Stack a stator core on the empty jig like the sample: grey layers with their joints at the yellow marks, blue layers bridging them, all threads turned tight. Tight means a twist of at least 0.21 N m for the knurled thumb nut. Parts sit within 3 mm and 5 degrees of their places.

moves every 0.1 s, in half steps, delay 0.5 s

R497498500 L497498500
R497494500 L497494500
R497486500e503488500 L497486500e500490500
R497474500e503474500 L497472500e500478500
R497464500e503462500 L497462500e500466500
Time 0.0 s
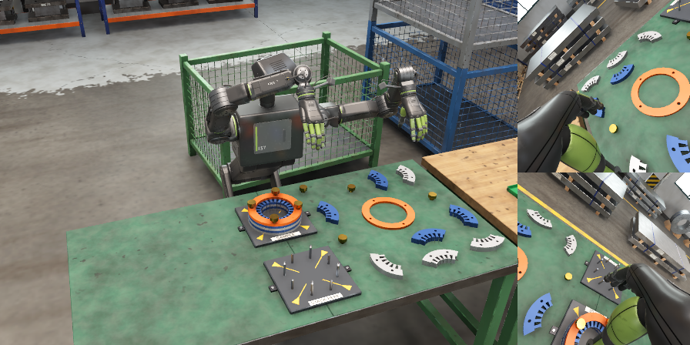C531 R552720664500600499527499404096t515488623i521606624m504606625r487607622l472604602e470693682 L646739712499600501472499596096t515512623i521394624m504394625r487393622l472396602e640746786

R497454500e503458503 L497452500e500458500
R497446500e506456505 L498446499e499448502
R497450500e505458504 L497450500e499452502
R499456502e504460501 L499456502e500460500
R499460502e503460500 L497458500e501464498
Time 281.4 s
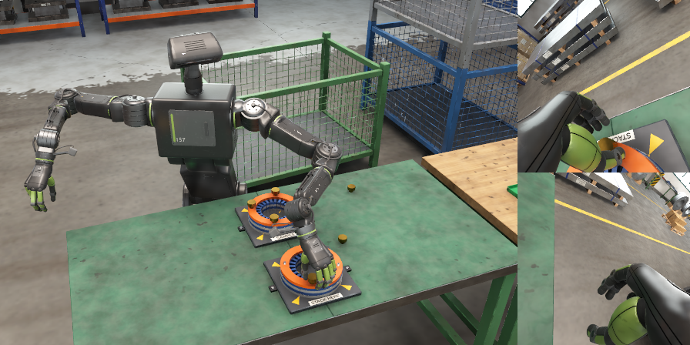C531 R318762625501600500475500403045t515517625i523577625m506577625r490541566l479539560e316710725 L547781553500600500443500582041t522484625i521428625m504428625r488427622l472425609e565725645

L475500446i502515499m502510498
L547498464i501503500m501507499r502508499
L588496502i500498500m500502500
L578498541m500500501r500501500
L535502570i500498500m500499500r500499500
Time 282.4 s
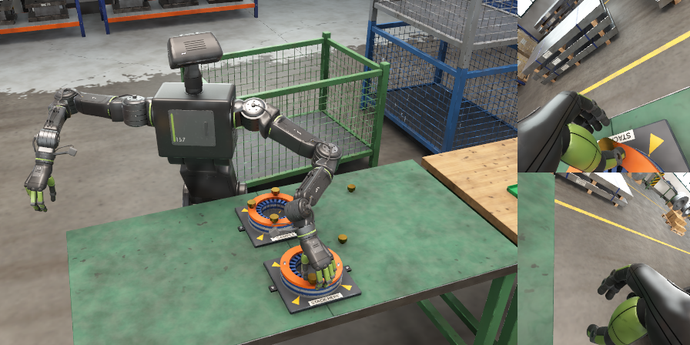C531 R318762625501600500475500403045t515517625i523577625m506577625r490541566l479539560e316710725 L547781553500600500443500582041t522484625i521428625m504428626r488428622l472425609e565726645

L475498446i501514499m502510499
L549498465i501503500m501507499r501508499
L588496502i501498500m501501500
L578500541i500497500r500501500
L536502568m500499500
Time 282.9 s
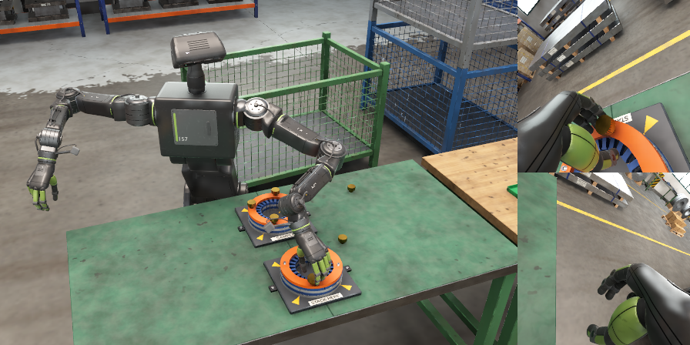C531 R320761625500600500475500403045t515517625i523577625m506577625r490541566l479539560e316710725 L538781554501600500441501581043t515478625i521424626m502418627r487422622l472425609e559728638

L494502574t491495499
L446500532t496497499
L427498484t499499500e473510461
L413498451i501506500
L421498439i502515499
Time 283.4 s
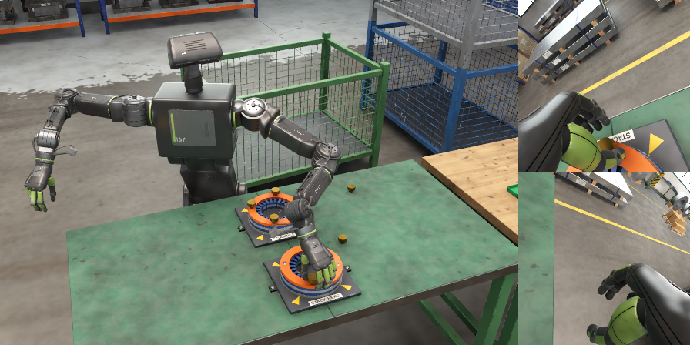C531 R318762625501600500475500403045t515517625i523577625m506577625r490541566l479539560e316710725 L547781553500600500443500582041t522484625i521428625m504428625r488427622l472425609e565726645

L476500448i501514499m502511498
L547500464i501502500m501507499r502508499
L587496501i501498500m500501500
L578498541i500497500
L535500570
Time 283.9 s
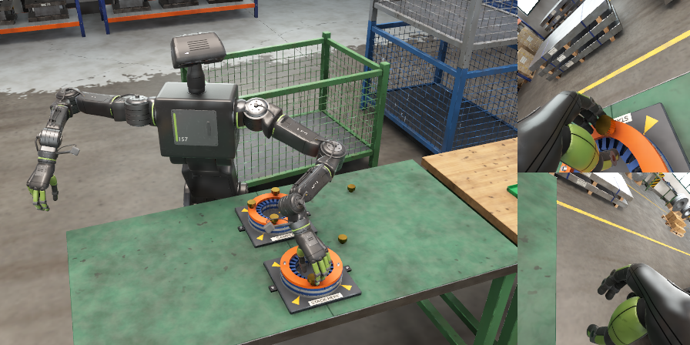C531 R320761625500600500475500403045t515517625i523577625m506577625r490541566l479539560e316710725 L538781554501600500441501581043t515479624i521424626m502418627r486423622l472425609e559728638

L494502574t491494499r500499500
L446500532t496496499e502498501
L427500484t499499500e472510459
L414498452i501506500
L419498441i502515499
